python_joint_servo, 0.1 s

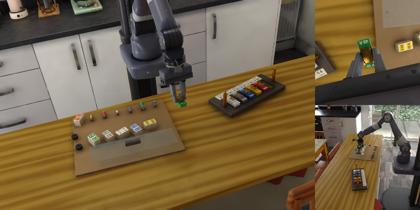R joints 2 38 83 1 49 -9, 574 -18 129, 17 1 -98, 11 -99 1, 25. Torso joints 548. Base. Camera 1523 -341 823, -79 20 -58, 30 95 -9
arm.servo_j([0.041, 0.665, 1.444, 0.019, 0.856, -0.163])
arm.gripper.move(0.025)
torso.move(0.548)
base.move(0.000, 0.000, 0.000)

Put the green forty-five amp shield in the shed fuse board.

arm.servo_j([-0.066, 0.639, 1.477, 0.016, 0.843, -0.089])
arm.gripper.move(0.000)
